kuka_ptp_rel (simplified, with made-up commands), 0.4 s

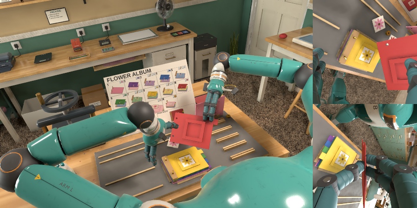R joints 92 62 -68 90 -31 89 94, 387 -94 1095, -56 57 -59, -43 41 80, 0, tips 0 -7 145, 12 7 146, -12 5 146. L joints 101 75 -65 138 -88 70 27, 370 96 1066, 31 -33 -89, 39 -81 43, 126, tips 0 76 145, 12 -74 146, -12 -74 146. Torso joints 470. Base. Camera -157 262 1638, 78 -23 -59, -35 -93 -10

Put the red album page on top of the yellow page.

R: PTP_REL {A1 0.00, A2 -0.66, A3 -0.16, A4 -0.12, A5 0.55, A6 -0.38, A7 0.98}
L: PTP_REL {A1 0.07, A2 -3.94, A3 2.27, A4 1.18, A5 -10.43, A6 -4.04, A7 19.88}
